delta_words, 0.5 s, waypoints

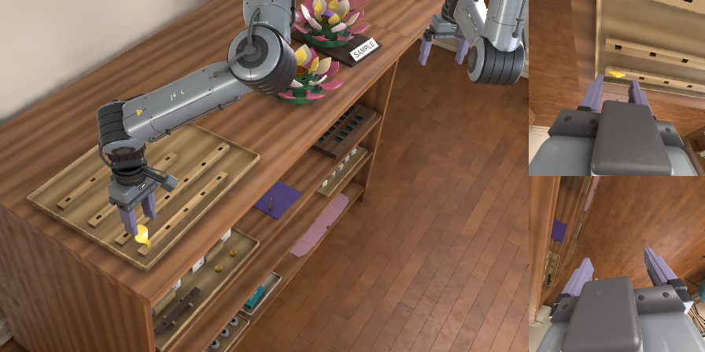R 536 895 1447, 0 100 0, 99 0 14, 94. L -201 983 889, 8 100 -5, 54 0 84, 47. Base. Camera 1071, 4 69 73, 100 -6 0

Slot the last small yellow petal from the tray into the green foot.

R right 0 L left 1 down 44 ccw 1 tipleft 1 B500500500
